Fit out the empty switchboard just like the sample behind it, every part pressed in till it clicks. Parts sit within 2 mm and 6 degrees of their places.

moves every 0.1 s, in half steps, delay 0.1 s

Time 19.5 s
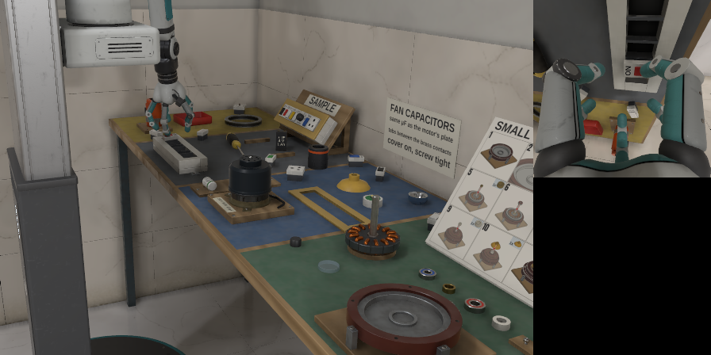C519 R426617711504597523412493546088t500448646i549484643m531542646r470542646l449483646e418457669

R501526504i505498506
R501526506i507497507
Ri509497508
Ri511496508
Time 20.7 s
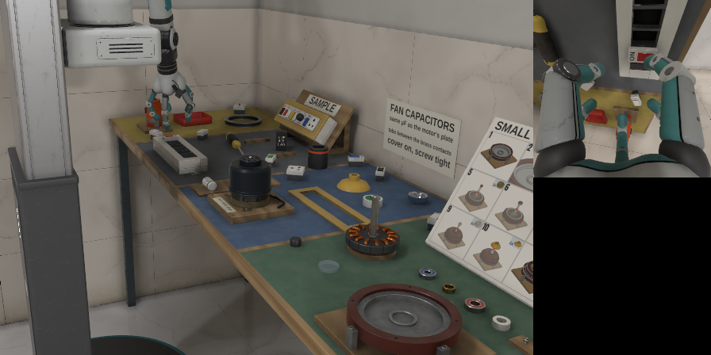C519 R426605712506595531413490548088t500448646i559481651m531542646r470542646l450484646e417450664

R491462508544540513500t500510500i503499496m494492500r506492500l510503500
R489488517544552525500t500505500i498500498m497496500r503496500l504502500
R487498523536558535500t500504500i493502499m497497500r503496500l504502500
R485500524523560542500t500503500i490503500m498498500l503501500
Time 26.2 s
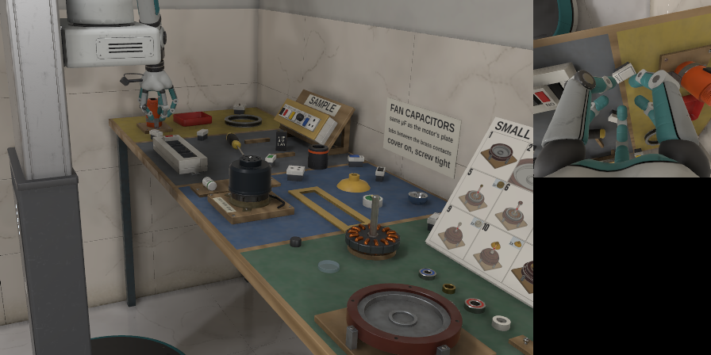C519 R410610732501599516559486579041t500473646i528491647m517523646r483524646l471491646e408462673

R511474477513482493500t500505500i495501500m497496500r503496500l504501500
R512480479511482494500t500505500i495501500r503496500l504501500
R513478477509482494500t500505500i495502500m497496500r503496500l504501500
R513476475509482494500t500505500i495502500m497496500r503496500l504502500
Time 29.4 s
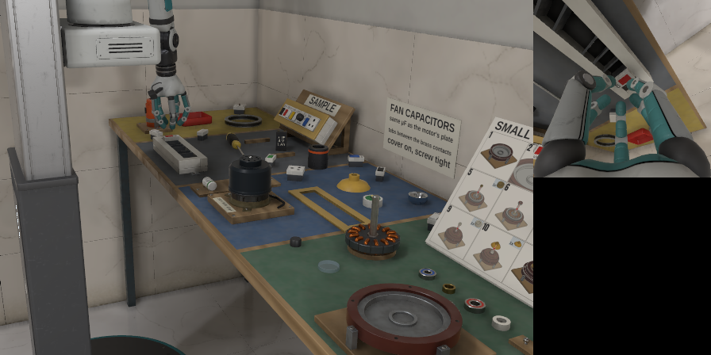C519 R425610700503599515468487594045t500465647i527494650m514523650r481522649l469490647e418450664

R496494509508510500500r496507499l494498500
R493496508509510502500r499503499l498499500
R491494508509510504500m502501500l500499500
R493494508509510504500i500499499r501501499
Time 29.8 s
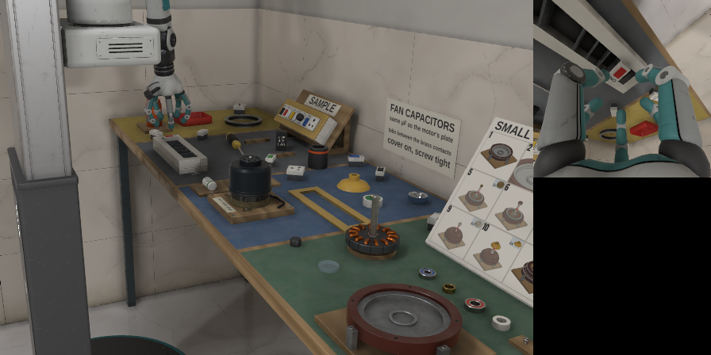C519 R424609703504598520476481595066t500458646i540489647m522533646r474533647l460488646e417449664

R494494510509510502500t500501501i499499500
R494496510508510500500i499499500r501500500
R494494510508510500500i499499500l501500500
R496494509509508502500
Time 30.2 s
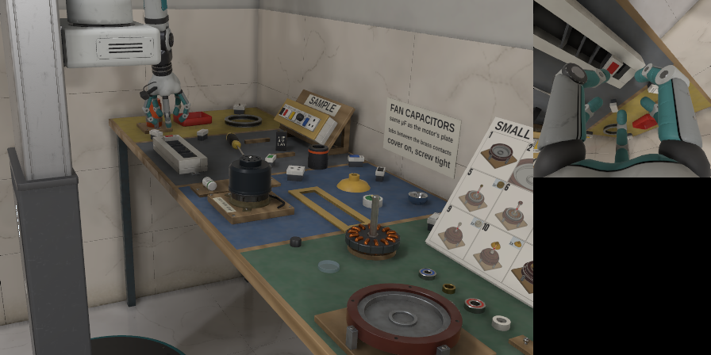C519 R422609706504596526483475595066t500458647i540488647m523533646r475533646l460487646e416449664

R487494523512522508500
R474494551516544515500
R464496571511560522500
R462500578499564525500
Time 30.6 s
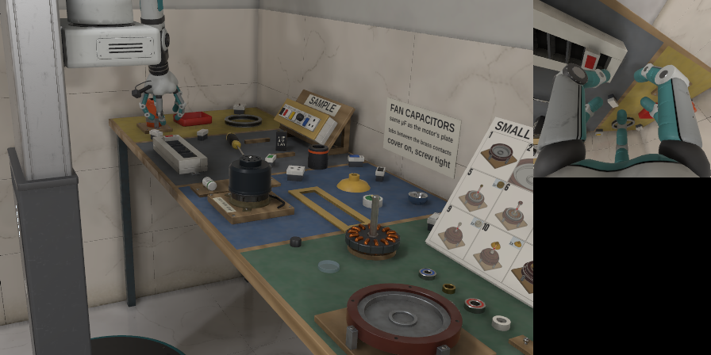C519 R419608713504594533503467594066t500459647i539487647m523533646r475533646l461487646e413450665

R466506569489556523500
R474514549483542516500
R483518534482532510500
R484518532481530508500
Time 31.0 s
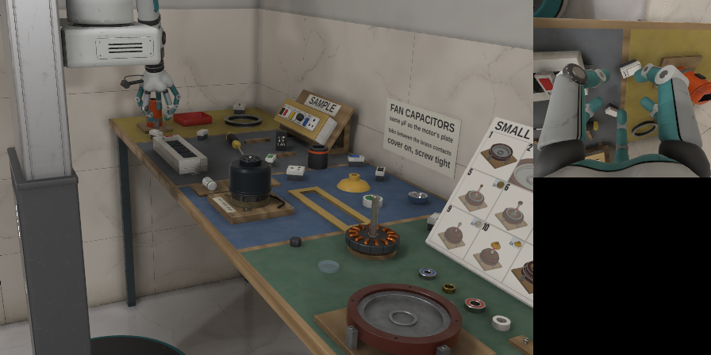C519 R411610728501597524549479585066t500459647i539487647m523533646r475533646l461487646e409456670

R484524532479530507500
R484536532475528505500
R487542525474522504500
R492532512484512501500
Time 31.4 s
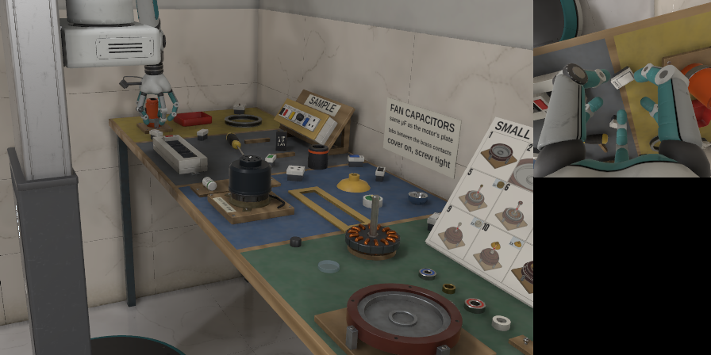C519 R408617735500600506567496574066t500459647i539487647m523533646r476533646l461487646e407466676

R498516502494504501500
R500504498498500500500
hold
hold
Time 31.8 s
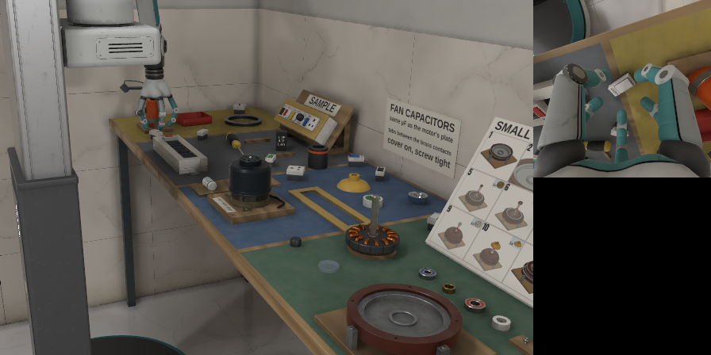C519 R408621736500600500569500572066t500459647i539487647m523533646r476533646l461487646e407474679

hold
R500500498
R500502498
R500510498
R502518498
R502520498
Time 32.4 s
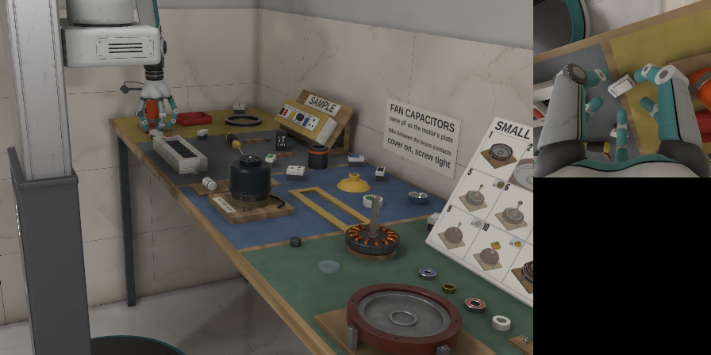C519 R407622736500600500569500572066t500459647i539487647m523533646r476533646l461487646e406475679

R500518498t500502500i498500500m499499500r501499500l501501500
R500514498t500505500i495501500m498497500r503497500l504502500
R500506498t500503499i496501499m498496499r503497499l504501499
Rt500501500i499500500m500499500r501500500l500500501
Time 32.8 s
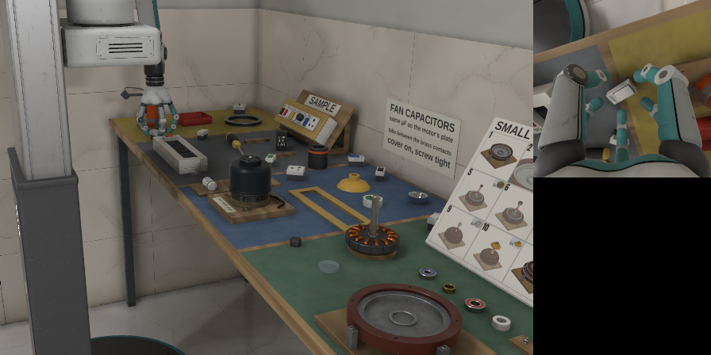C519 R408627736500600500569500572063t500461647i538488647m523532646r476532646l462488646e407479680

Rt500501500i499501500m499499500r501499500l502500500
Rt500503499i496501499m498497499r502497499l503501499
Rt500501500i499500500m500500501r500500501l501500500
Rt500501500i498501500m499499500r500499500l502501500
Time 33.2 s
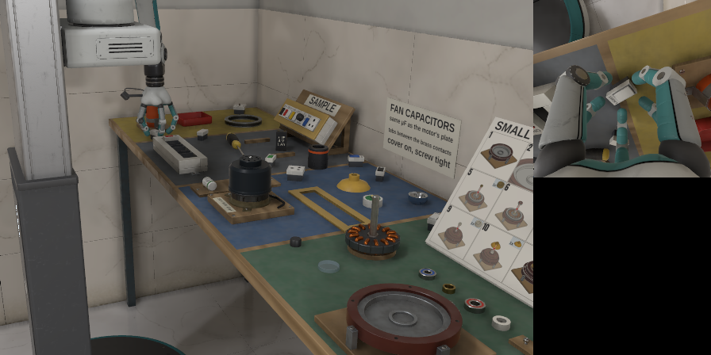C519 R408627736500600500569500572056t500464646i534489646m521529646r479530646l465489646e407479680

Ri500500501r499501501l499500501
Rt500503500i497501500m498497500r502497500l503501500
Rt500504500i496501500m497496500l504501500
Rt500504500i495502500r503496500
Rt500504500m497496500r503496500l504501500
Rt500504500i496501500m497496500l504501500
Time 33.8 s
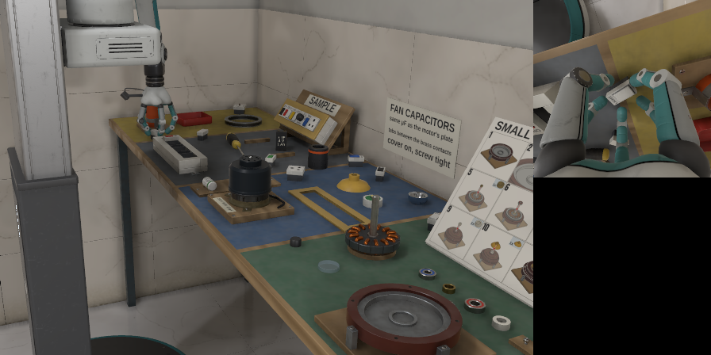C519 R408627736500600500569500572050t500467646i531490646m519526646r480527646l468490646e407479680

Rt500504500i495501500r503496500l504501500
Rt500504500i499500500m497496500r503496500l499500500
Rt500504500m497496500l499500500
Rt500504500i500500499m497496500r503496500
